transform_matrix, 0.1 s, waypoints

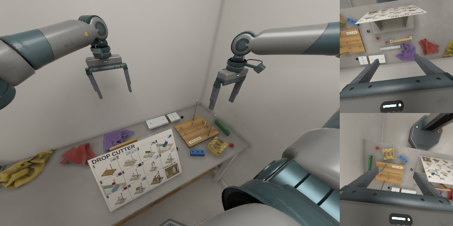R 423 -489 1242, 0 0 -100, 0 100 0, 128. L 700 -33 1283, 0 0 -100, 0 100 0, 128. Base. Camera 131 -43 1570, 68 -35 -65, -46 -89 0
right matrix: -1.000 0.000 -0.002 0.423 0.000 1.000 0.002 -0.489 0.002 0.002 -1.000 1.242; gripper: 0.128
left matrix: -1.000 0.000 -0.002 0.700 0.000 1.000 0.002 -0.033 0.002 0.002 -1.000 1.283; gripper: 0.128
base: 0.000 0.000 0.000

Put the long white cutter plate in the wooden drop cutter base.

right matrix: -1.000 0.000 -0.001 0.421 0.000 1.000 0.001 -0.489 0.001 0.001 -1.000 1.244
left matrix: -1.000 0.000 -0.001 0.698 0.000 1.000 0.001 -0.034 0.001 0.001 -1.000 1.285
base: 0.016 -0.001 0.049
